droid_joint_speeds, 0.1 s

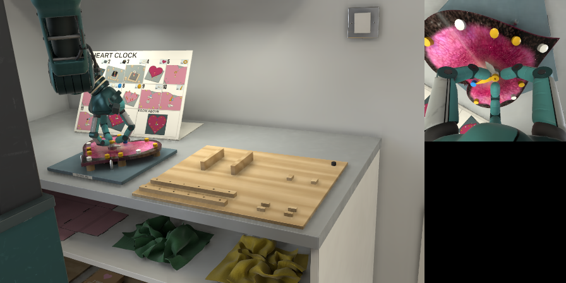R joints -50 32 62 -39 -104 -80, 423 305 917, 0 0 -100, -55 84 0, 23, tips 0 -20 136, 17 10 137, -17 10 137. Torso joints 800. Base. Camera -411 -641 1314, 77 55 -32, 56 -82 -7

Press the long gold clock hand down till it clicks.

[0.00, 0.00, 0.09, -0.02, -0.07, -0.06, 0.85, 0.000, 0.000, 0.000, 0.000, 0.000, 0.000, 0.000, 0.000, 0.000, 0.000, 0.000, 0.000, 0.00]
